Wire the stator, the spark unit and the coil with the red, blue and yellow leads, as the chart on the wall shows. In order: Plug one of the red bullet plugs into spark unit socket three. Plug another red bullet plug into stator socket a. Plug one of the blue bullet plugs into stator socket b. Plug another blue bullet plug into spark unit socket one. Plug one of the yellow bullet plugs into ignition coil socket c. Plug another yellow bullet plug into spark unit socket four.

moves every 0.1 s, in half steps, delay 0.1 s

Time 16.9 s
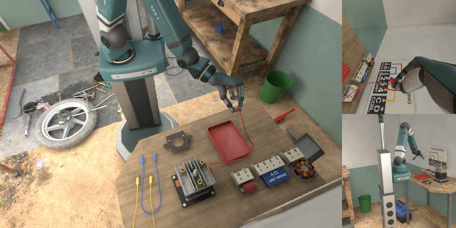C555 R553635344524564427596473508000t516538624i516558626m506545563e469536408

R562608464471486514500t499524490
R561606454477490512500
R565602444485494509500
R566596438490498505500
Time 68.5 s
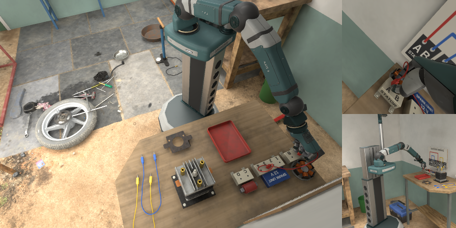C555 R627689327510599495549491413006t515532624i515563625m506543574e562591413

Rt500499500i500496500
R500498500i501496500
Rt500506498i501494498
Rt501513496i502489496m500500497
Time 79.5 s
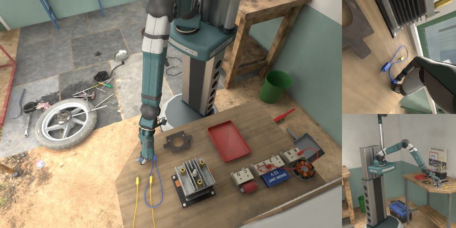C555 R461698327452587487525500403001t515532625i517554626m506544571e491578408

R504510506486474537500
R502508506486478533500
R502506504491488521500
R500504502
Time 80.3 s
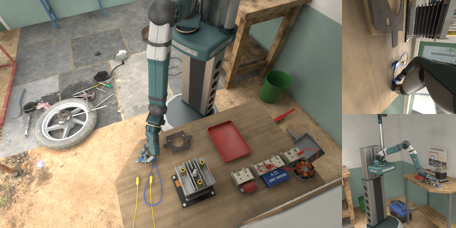C555 R462699327434567466546500411002t515532625i517553626m506544571e492581406

R504434476500498500500t503522493i502487494m500500497
R511406451500496500500t502515496i501491496m500500497
R521384416500492500500t502512497i502489496m500500497
R531370392500490500500t502510497m500500497
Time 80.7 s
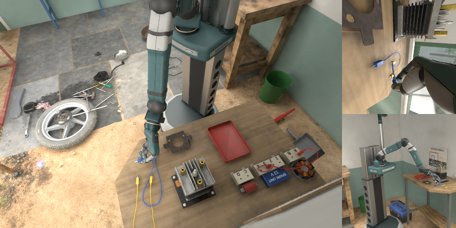C555 R463686321434567465547500412000t515536624i516557626m507544568e495573409

R535364388500490500500m500500497
R534364402500492500500t503513495i503485494m500500497
R526364438498494500500t503516494i503483493m500501498
R519364479t503518493i503481492m500501498
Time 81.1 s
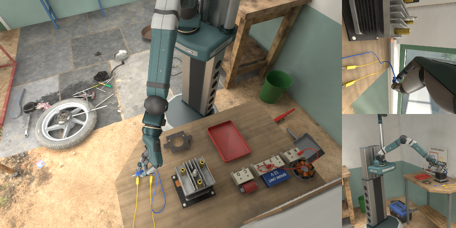C555 R470656298437567461553500415000t516536624i516556626m507544565e501566412

R506364528498500500500t503516494i502483493
R496364566498502500500t502511497i501488496
R486364599498506500500t502512496i502487495
R481366615500508500500t502514495i502485494
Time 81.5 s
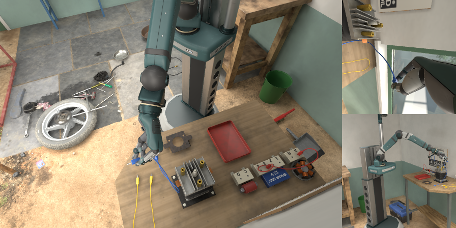C555 R472626302437566459554499416000t516536624i516556626m507545563e504551424

R479366612500508500500t503517494i503482493
R480366595500508500500t503519493i504480492
R488368567t503521492i504478491
R497368542t504524490i505476489
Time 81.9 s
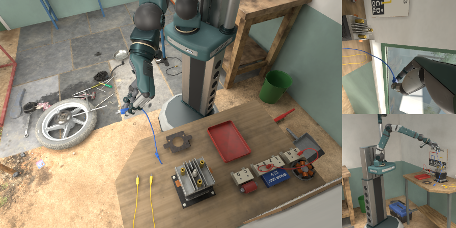C555 R469600323435565461550498413000t516536624i516556626m507545563e508534451

R510366523500500500500
R525372516500496500500t503521492i504479491
R539392518498496498500t502513496i502486495
R551416521498496494500t502511497i502489496
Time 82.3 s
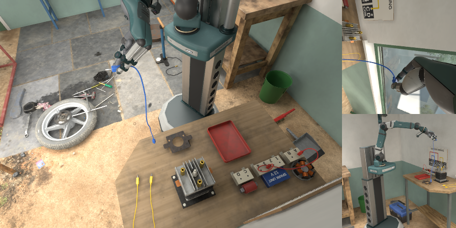C555 R471567332435565461550498413000t516536624i516556626m507545563e511530462

R562448524497496488500
R572476527495498482500
R582494535494500476500
R595500540494500470500t502513496i502487496
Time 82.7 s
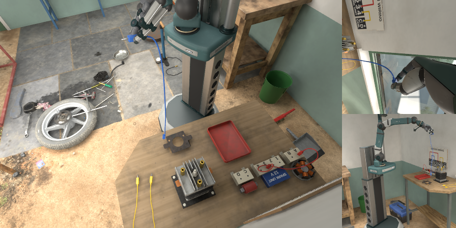C555 R484554337442569458551491415000t516535625i516556626m507545563e514528469

R607502543496500468500t502515494i502485494
R617504545498498466500t502517494i503482493
R629506546498494464500t503519493i504480492
R639506549500492464500t503521492i504478491
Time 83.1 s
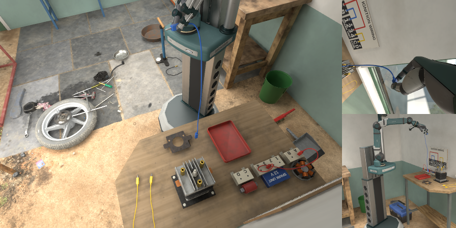C555 R507555346459579455548477415000t516536624i516556626m507545563e516527481

R644506551502490464500t503523491i503476489
R643506549504488464500i499475488
R637508545506488466500t506523490i503476488
R629508544508490465500i504476489
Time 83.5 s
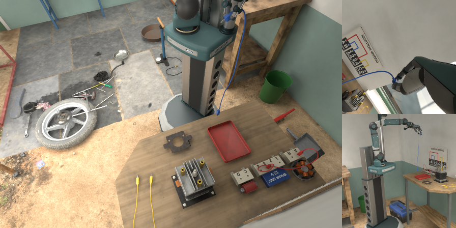C555 R538556357484587454545465418000t515536624i517556626m507545563e515528491

R619508540510494465500
R607508537510496465500
R596510532512498465500
R584516529512500465500
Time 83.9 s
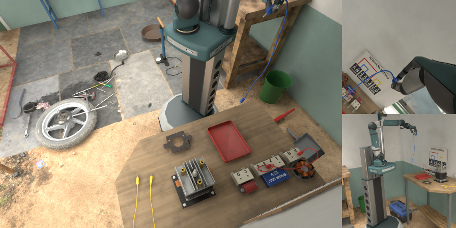C555 R563558366509591459540459418000t517536624i516556626m507545563e512528493

R570536526514504467500
R558562522514506467500
R543598515514510467500t502523491
R529628508516512469500t502520493i504479491
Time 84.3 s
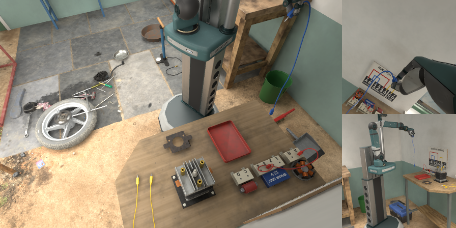C555 R579567372531589467527459413000t518536624i516556626m507545563e511528491

R512642493516518469500t501513496i503486495
R496642476514522467500t501511497i502489496
R485636457514526467500
R480628443514528469500t501513496i501487496
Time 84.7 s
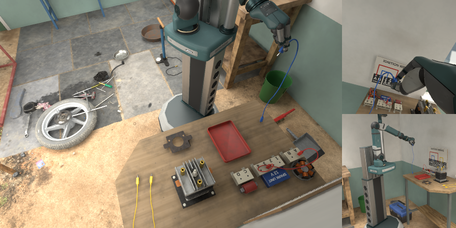C555 R583596371548583472505466406000t517535625i517556626m507545563e516527483

R488622437514526469500i502487495
R500620436514524467500t501515495i502484494
R520620439512520467500t501517494i503482493
R536620440512516469500t502519493i504480492
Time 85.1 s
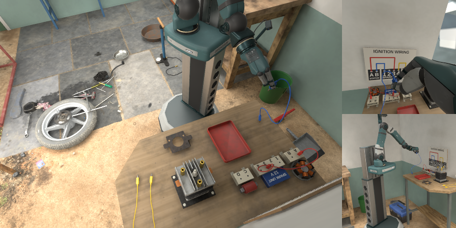C555 R582623358562573471479479404000t517536625i516556626m507545563e527531458

R546618441510510473500t502522491i504478490
R552616443509508477500t503524490i505476489
R554614442505504484500t502524490
R558610442503500490500t502523490
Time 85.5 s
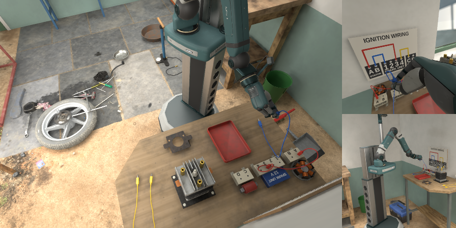C555 R592649346573562470468493406000t517536624i516556626m507545563e540548432

R559598444502498496500
R559584446500496498500
R555566450498496500500
R551552453498496500500
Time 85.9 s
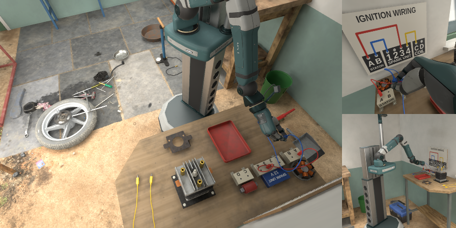C555 R604670335576558472468497405000t517536624i516556626m507545563e551569417

R545540459498496500500
R536532466
R524518474500498502500
R515510485
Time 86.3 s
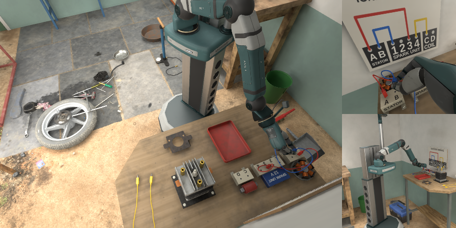C555 R616682326577558475471497404000t517536624i516556626m507545563e556584412

Rt501520493i504479491
R500500498498500500500t500513496i502486495
Rt500511497i502489496
hold
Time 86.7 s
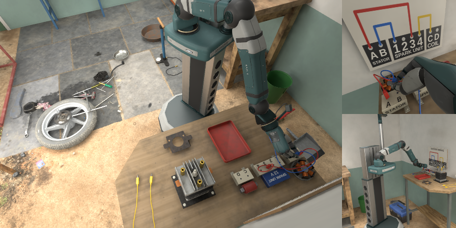C555 R618684324577559475472497404000t517536624i516556626m507545563e557586411

Rt501512496
R502502504494498500500
R503508508488496501500
R502512506488496501500
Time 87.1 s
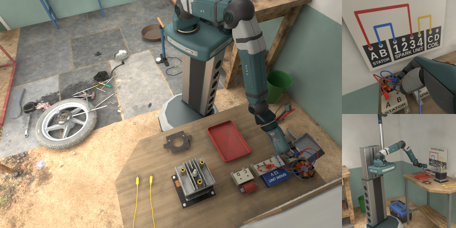C555 R618684324577558474472494404000t516536624i516556626m507545563e557587411

R502510502
R502508502
R500508502
R500508500
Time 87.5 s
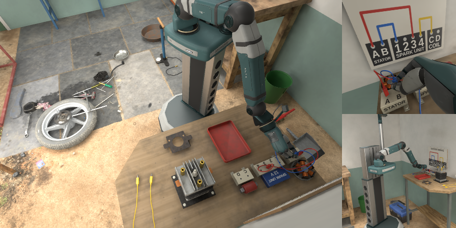C555 R618686325577557473474489404000t516536624i516556626m507545563e558590411

R500508500
R500504500
hold
hold
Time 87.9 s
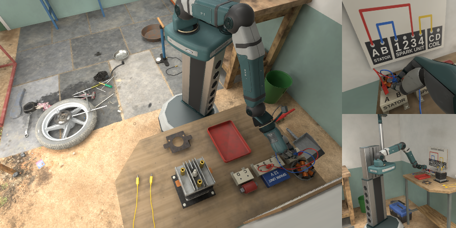C555 R618688325578557473474489404000t517536624i516556626m507545563e558591410

R500500500501496512500t500509497i502489496
R500498500504492524500t500508498i501490497
R502496498506488532500i501491497
R504494496506484538500t500508498i501492498
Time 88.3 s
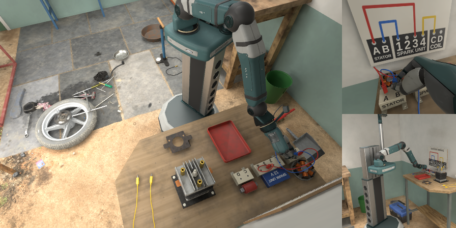C555 R618688325573564476478488403000t517535624i516556626m507545563e557589411

R506494498505478544500m500500501
R506496496503472548500t499507498i501493498
R506496496501468548500m500500502
R508496497497464548500
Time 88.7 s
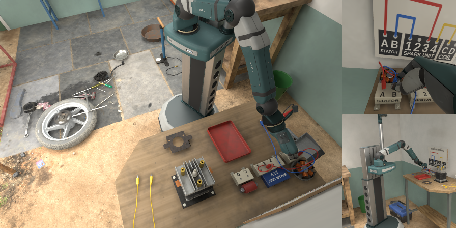C555 R619688324552585489498488401000t517535625i516557626m507545563e557585412

R508498499493460545500
R506500500491460541500
R504500500490464535500t500506498m500499501
R504500500492470527500
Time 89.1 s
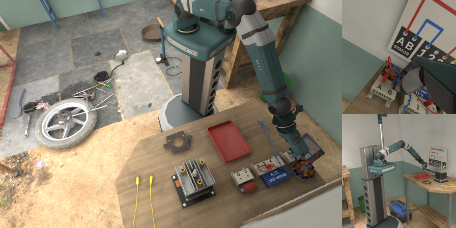C555 R619687324523597495531488406001t516535625i516557626m507545565e558586412

R502500500495484514500
hold
R500500500498500500500
hold
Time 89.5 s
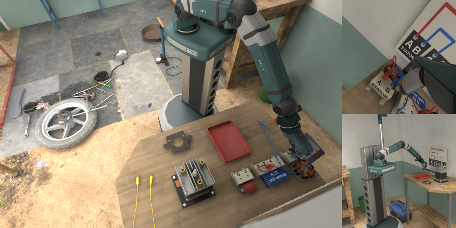C555 R619687324511599493546489412000t516535624i516556626m507544566e559587412

R500500500500500500500
hold
hold
hold
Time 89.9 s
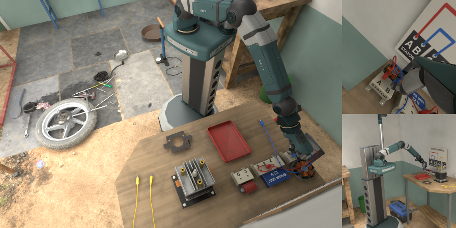C555 R619687324511599493546489412000t516535624i516556626m507544566e559587412

R500502500502498504500
R502504500505496508500t500510497i502489496
R502506500t501515495i503484494
R500506500t501519493i503481492m500501499
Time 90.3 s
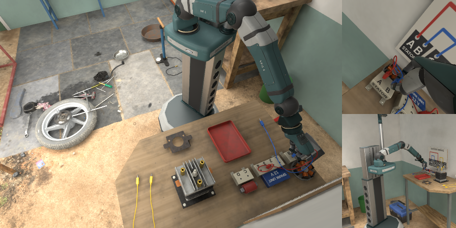C555 R619688324508600495548492412000t516535624i516556626m507544566e559588412

R498510502t502522491i504479490m500501498
R498512502t501521492i504480491
R498512502t501517494i503483493m500500498
R498514502t501519493i504480492
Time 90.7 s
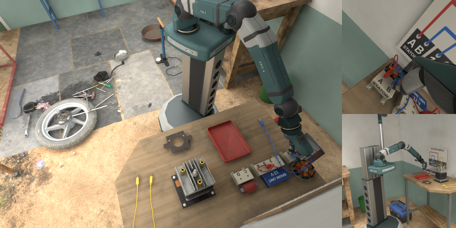C555 R619689324508600495548492412000t517536624i516556626m507545564e559589412

R498516502t502523491i505477490m500500499
R498518502t502526489i505474487
Rt502528487i506470485
Rt503530486i507468483
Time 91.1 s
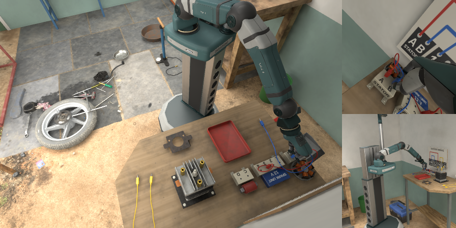C555 R619690324508599495548491412000t516537624i516556626m507545563e560590412

hold
hold
R498504502t503529486
R500498500t502528487i506469484
R500494500
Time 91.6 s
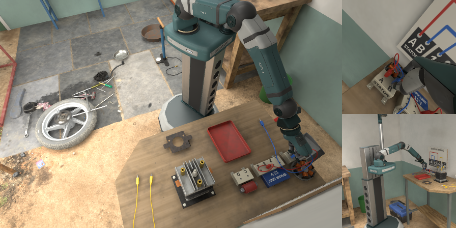C555 R619690324508600495548492412000t516537624i516556626m507545563e560590412

R500492500
R500492500t502525489i505473487
Rt503527488i506470485
R500492500
hold
Rt501521492i504477490
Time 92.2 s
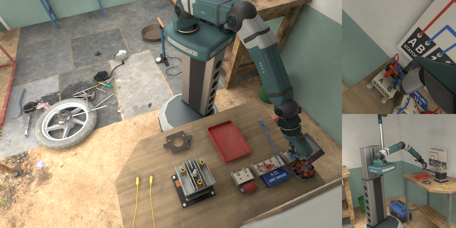C555 R619690324508600495548492412000t516537624i516556626m507545563e560590412

R500496500t500507498i501492498
R500500500t500499500i500501500
Rt500497500i499503500
Rt500496499i499505499
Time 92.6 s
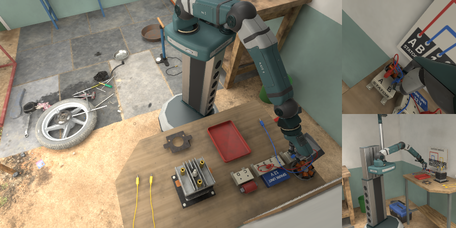C555 R620690324508600495548492412001t516534625i516557626m507545563e560590412

Rt500495500i499508499m500499505
Rt499496500i499506499m500499504
Rt499499500i499503500m500499508
hold
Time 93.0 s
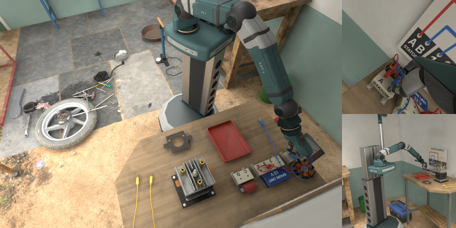C555 R620690324508600495548492412009t516530624i515564625m507544567e560590412

R496498500t500498500i500502500m499501504
R486486493500502500500m499500502
R473470486500504500500m500500502
R465448488500506500500m500500502
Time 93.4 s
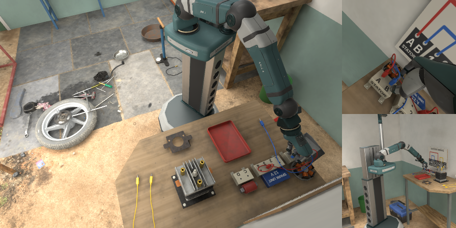C555 R618688323508600495547492412011t515528624i515566625m506544572e559589412

R464434496498502502500m500500502
R468446528491488509500
R474472560481472517500
R483500575475462522500
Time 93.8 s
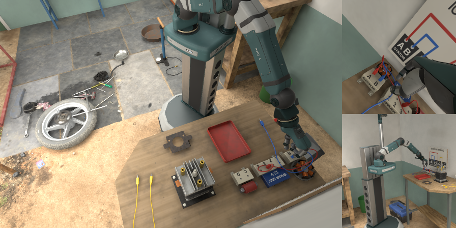C555 R611677324506599492549490413012t515528624i515566625m506544574e555577414

R491522581474458526500
R493532583472456526500
R491532581470458526500
R491532583470458526500
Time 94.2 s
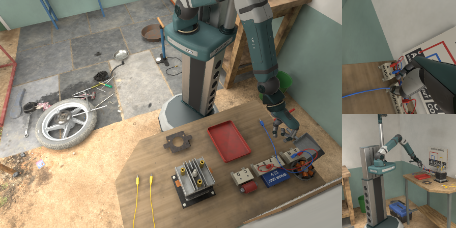C555 R607681343493594467578485439012t515528624i515566625m506544574e555567421

R491534583468458526500
R493534581468460526500
R491532577469462524500
R490530569471466522500
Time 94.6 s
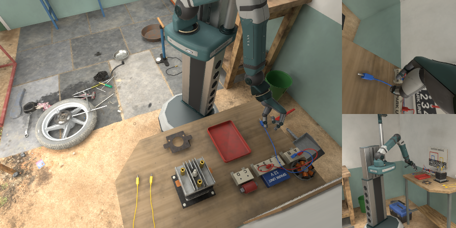C555 R605687359490581442595490470012t515528624i515566625m506544574e558565425

R494524559475472518500
R495518542481480513500
R496514528487486509500
R499508514
